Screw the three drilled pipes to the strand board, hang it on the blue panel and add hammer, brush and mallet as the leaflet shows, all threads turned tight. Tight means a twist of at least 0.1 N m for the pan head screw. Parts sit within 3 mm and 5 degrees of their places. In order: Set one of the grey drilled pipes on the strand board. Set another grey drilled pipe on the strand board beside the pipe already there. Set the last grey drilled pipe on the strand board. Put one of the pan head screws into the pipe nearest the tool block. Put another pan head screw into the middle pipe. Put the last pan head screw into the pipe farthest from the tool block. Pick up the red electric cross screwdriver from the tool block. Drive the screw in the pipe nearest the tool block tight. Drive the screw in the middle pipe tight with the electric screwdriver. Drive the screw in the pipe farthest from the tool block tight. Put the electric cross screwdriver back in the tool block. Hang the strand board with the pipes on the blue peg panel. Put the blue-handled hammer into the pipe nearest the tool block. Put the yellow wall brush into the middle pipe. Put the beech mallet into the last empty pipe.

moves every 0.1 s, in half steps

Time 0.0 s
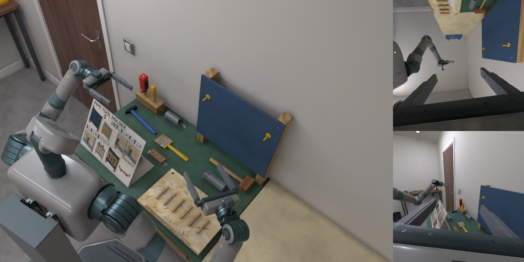C551 R519765422460507591591515539128e521837336 L428775522581507442557508582128e326828521

R496498498 L497498500
hold
L499500496500500503500
L502504493499500508500
R499498498 L506508488497500517500
L509512486498500524500
L511516484497500532500
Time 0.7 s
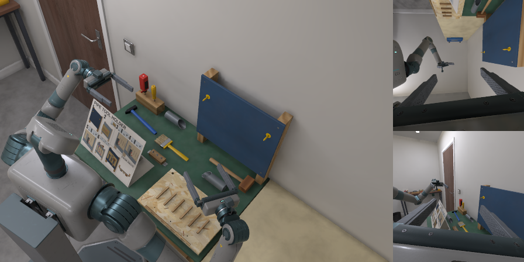C551 R519765422460507591591515539128e521837336 L429776521581512442557513581128e326826522

L513522480494498539500e502460526
L511528482494494546500
L510534483494490552500
L508540487496484558500
R496498498 L502544493494478562500
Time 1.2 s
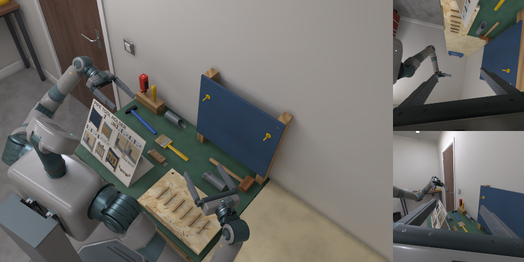C551 R519765422460507591591515539128e520837336 L432782518576534444546533582128e325816528

L496548498494472566500
L488552507495466568500
L480554517497458570500e480414530
L472554526498450568500e476408528
L462550536500442564500e469406523
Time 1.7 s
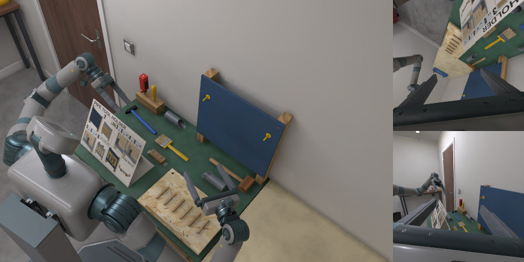C551 R519765422460507591591515539128e520837336 L431792519564565459506549587128e322800534

L452548543501436562500e470410517
L444542552503432558500e470412513
L436538558505428554500e464412509
L431530561507424547500e466414505
L426524565510422540500e463420500
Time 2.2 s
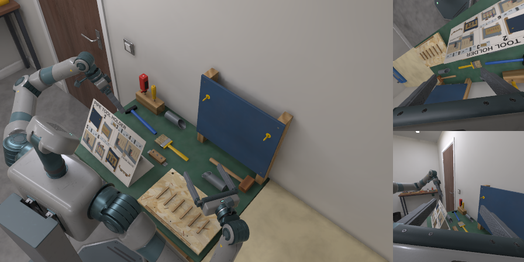C551 R519765422460507591591515539128e520837336 L421801529546588486450539577128e315783537

L423516564512422533500e465426496
L422512563513424528500e465434493
L422506560513426525500e465440493
L424502556514430519500e468442491
L428498551513436515500e472446489
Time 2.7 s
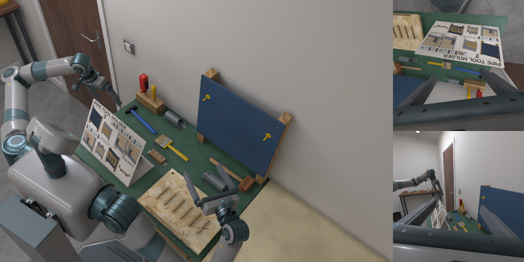C551 R519765422460507591591515539128e521838336 L406804542527595513412520543128e308770536

L432496545513442510500e469458488
L439496538513450508500e472466489
L447494532512456506500e478472491
L456494525510464503500e481478491
L466494518508472501500e487480492
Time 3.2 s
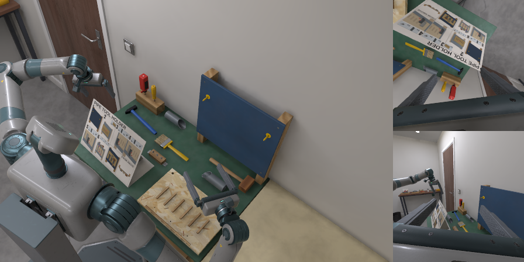C551 R519765422460507591591515539128e520837336 L395804550515595528401513511128e303762533

L475494513506482501500
hold
L491496502
L496498498500498500500
hold
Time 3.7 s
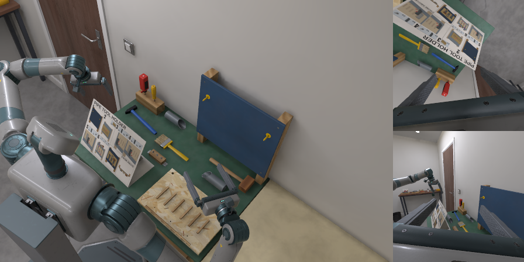C551 R519765422460507591591515539128e521837336 L392803551512594531401512503128e301760532

hold
L499500498
hold
hold
L498498497
hold
hold
L496498498
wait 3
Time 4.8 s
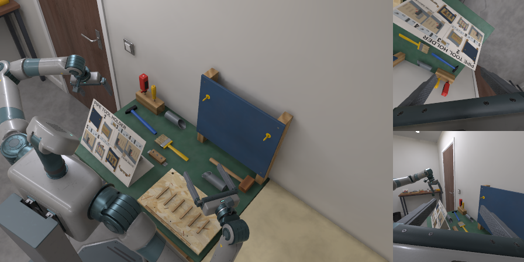C551 R519765422460507591591515539128e521838336 L392803551512594531401512503128e301761532

B500500499
B500502493
B499506482
B499511468
B499515456
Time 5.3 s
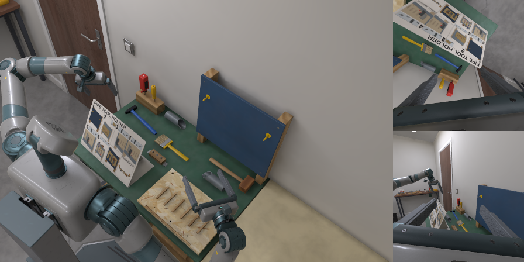C551 R518765415466507594593515533128e516838330 L399803552514594530401512509128e306761537

B499519446
B499522437
B499524428
B499526423
B499527420
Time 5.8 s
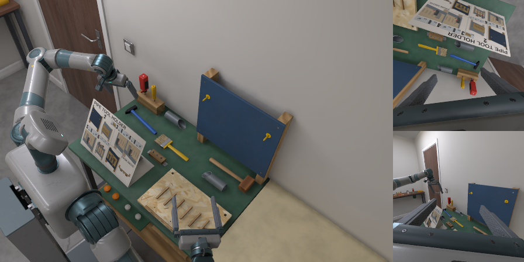C551 R510765390490507599598515509128e489838309 L428803551521594526406512533128e332761558

B500528419
B500527419
B499526423
B499524429
B499522436
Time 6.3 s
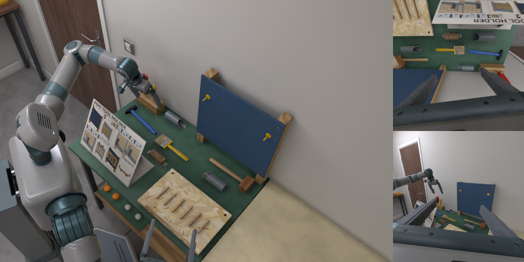C551 R494765365517507598597515482128e452838292 L458803542527594519419512557128e369761575

B499518445
B499514456
B499510469
B500506481
hold
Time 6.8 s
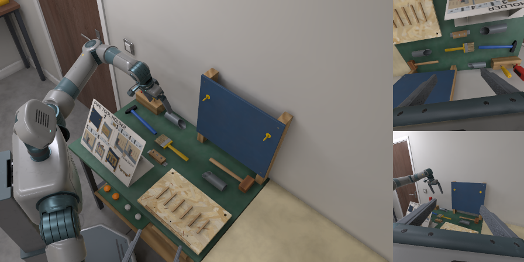C551 R485765355529507595594515470128e431838287 L471803535530594516426512566128e390761579

hold
hold
hold
hold
hold
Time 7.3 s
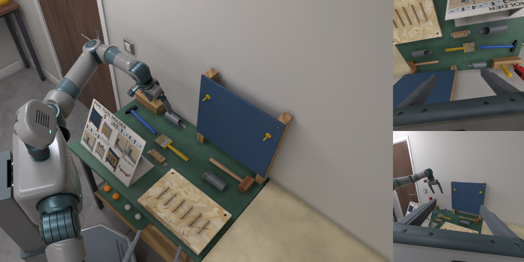C551 R485765354529507596594515471128e431838287 L471803535530594516426512566128e390761579

hold
hold
E505498
E526492
E552483
E572477
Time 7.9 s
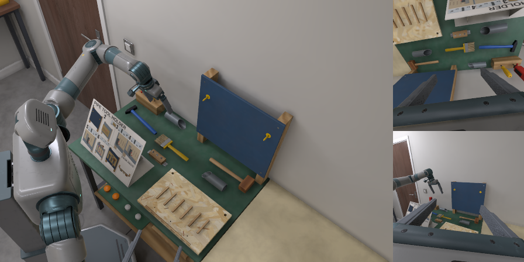C551 R485765354529507596594515471128e431838287 L471803535530594516426512566128e390761579

E569478
E547485
hold
hold
hold
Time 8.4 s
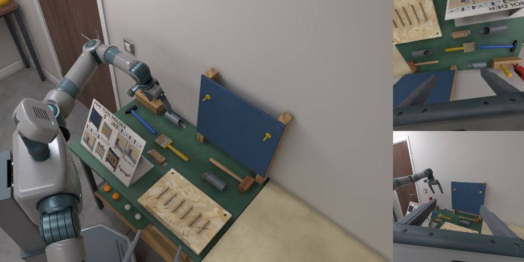C551 R485765355529507596594515471128e431838287 L471803535530594516426512566128e390761579

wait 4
R497498501
R501500503
R506500506501498503500
R510502511502498504500e515502507
R515504514503496507500e520504510
R519506519503496507500e526506516
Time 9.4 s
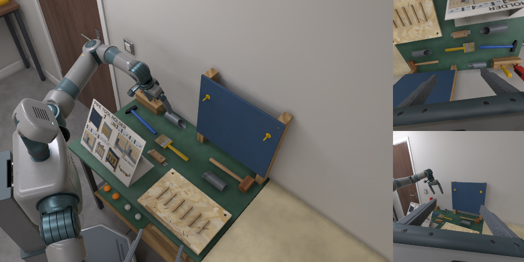C551 R487766356527507596594517472128e432838288 L471803535530594516426512566128e390761579

R526508523504496509500e527504517
R530510528503496511500e531504519
R534512533502494513500e537504520
R535512538502494513500e542502524
R540516546502492515500e545502526
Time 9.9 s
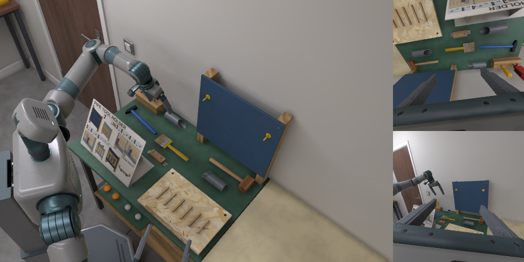C551 R493768361523507597594524476128e439838291 L471803535530594516426512566128e390760579

R543516552502492515500e548502529
R545518561501492517500e551500532
R546520566498492518500e554498534
R546524573498490518500e558496536
R546526582496490518500e563494539
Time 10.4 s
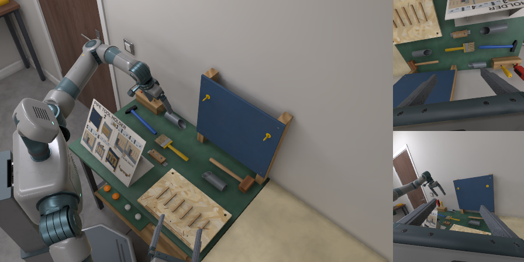C551 R502772373516509598592535482128e449838297 L471803535530594516426512566128e390760579

R546528589495488520500e566492541
R544528596492488521500e568486542
R543530602490488520500e569482545
R540534607486490519500e570480546
R534538613484490518500
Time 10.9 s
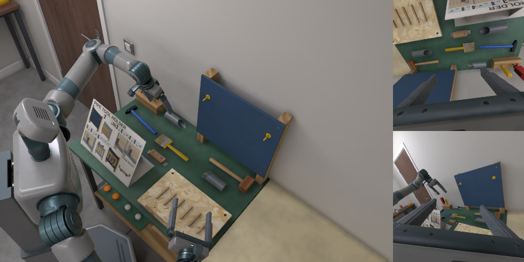C551 R512778392506516599587547488128e462836306 L472803535530594516426512566128e390760579

R531540618482490517500
R527544620478490517500
R524546621476492516500e570462550
R521552619473492514500e569456548
R516556615472494511500e567454548
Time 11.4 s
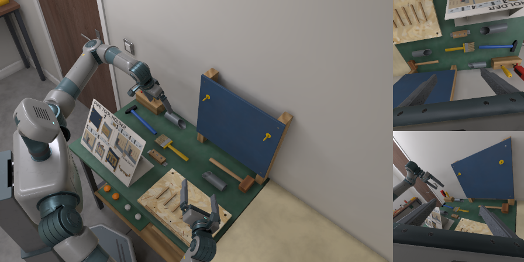C551 R518787416496530595582555486128e476830316 L472803535530594516426512566128e390760579

R513560612469494509500e566452550
R512564606467496508500e564448549
R509568600465498504500e562444548
R509572592463500503500e559442549
R511574582462500500500e556438546
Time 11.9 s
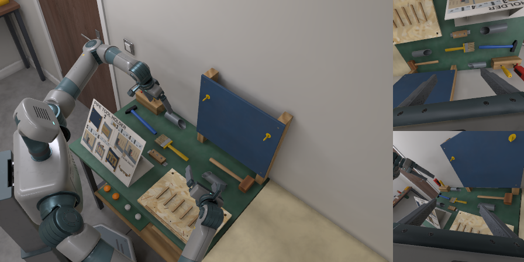C551 R520800437491550586580555477128e488820325 L471803535530594516426512566128e390760579

R512574571462502497500e553436544
R515576559461504495500e549434542
R517578548462504493500e545434542
R523576538460506492500e541434540
R528574527461508490500e538432538
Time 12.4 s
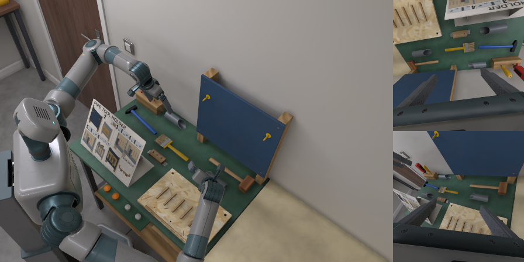C551 R524815450493571570581546462128e498807333 L471803535530594516426512566128e390760579

R533570516461510487500e536430537
R537566504463510484500e531436533
R541562495465510485500e528438531
R543556487466510483500e524438526
R546552479468510483500e522438525
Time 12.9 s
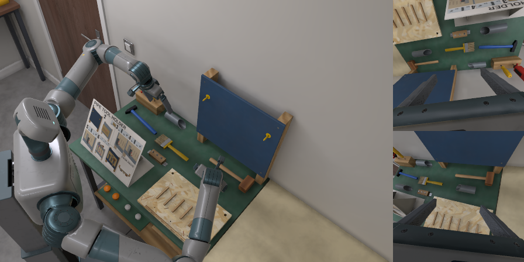C551 R531829451504586551581527448128e504794339 L471803535530594516426512566128e390760579

R549544474469510481500e519440523
R551538468471510482500e517442522
R550532465473510483500e513448520
R549526462474510484500e512452519
R546520463477510484500e509456515
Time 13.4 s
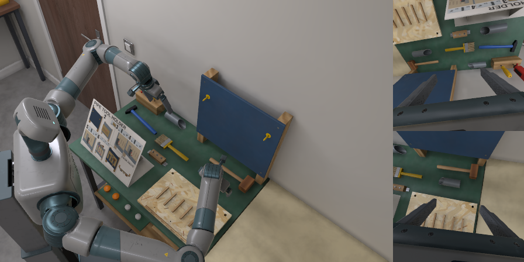C551 R541837446517593532579507439128e507783342 L471803535530594516426512566128e390760579

R544516464479508485500e508460514
R540512466482508487500e506466513
R536508468484506488500e506466513
R532504471487506490500e504474509
R526504474489504491500e504478509
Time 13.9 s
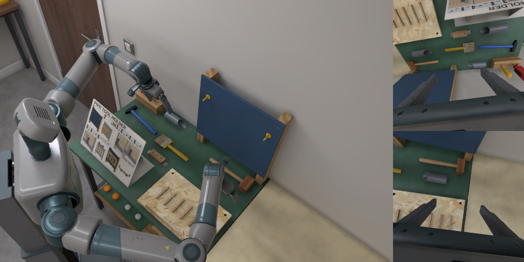C551 R549840440527594519576492435128e508776344 L471803535530594516426512566128e390761579

R520500479493504493500e502486508
R512500484494502494500e502492508
R506498490e501496506
Re501500506
hold
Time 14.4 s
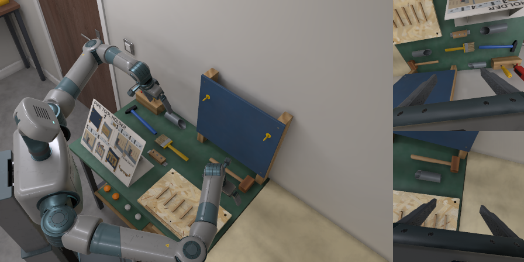C551 R553841437530594515574487434128e508774345 L471803535530594516426512566128e390760580

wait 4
R498496496
hold
hold
hold
R497498498 L489512503501508503460
L478530505500518507460
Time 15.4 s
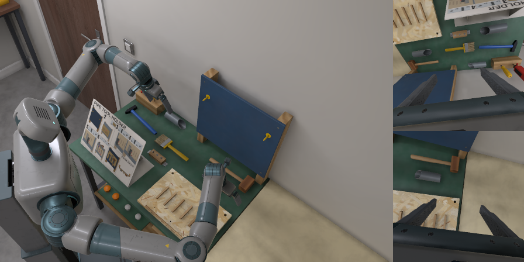C551 R553840437531594515574486434128e508773344 L471804535530594516427512567124e389760580

L464554513502532513460
L452572517502542515478
L440590524503552521500
L434604527504558524500
L428612529503562525500
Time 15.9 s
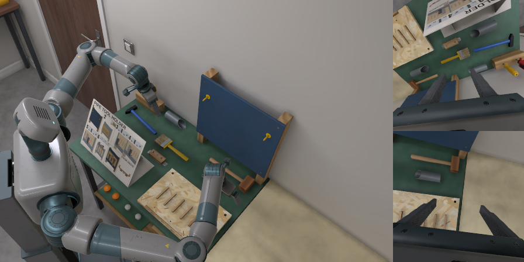C551 R552840437531594515574486434128e508773344 L462818539522597510447503585070e379767582

L426614529503564525500
L424614531503566525500
L423614533503566525500
L423614533504566528500e464522501
L425614534504566528500
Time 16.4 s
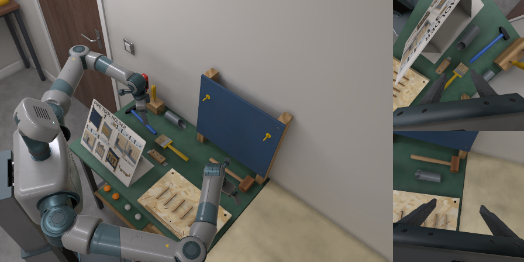C551 R552840437531594515574486434128e508773344 L448841546508600505489496599070e368773583

L425614534504566528500
L424614535503566525500
L425612534503566525500
L426608536503564525500
L433600532504560524500
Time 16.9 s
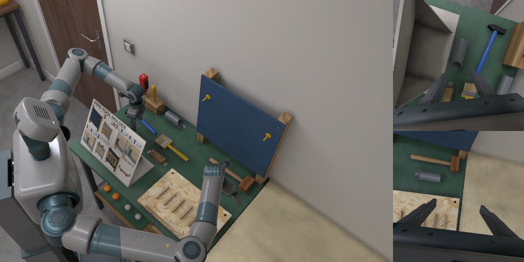C551 R552840437531594515574486434128e508773344 L434864553492599507534496594070e363778583

L441586527503552521500
L454568521502542515500
L464550516503532511500
L478530510
hold
